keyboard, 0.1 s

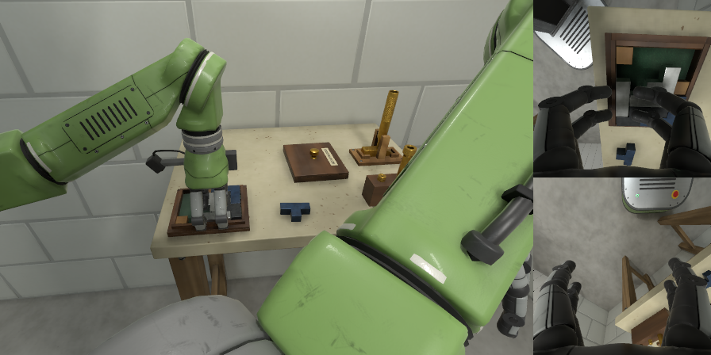R 195 276 203, 0 100 0, -76 0 65, 126, tips 18 -74 147, 18 74 147, -18 74 147, -18 -74 147. L -96 360 382, 0 100 0, -11 0 99, 26, tips 18 21 131, 18 -21 130, -18 -21 130, -18 21 131. Base. Camera 383, 0 58 81, 100 0 0

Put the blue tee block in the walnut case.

L> d3 r6
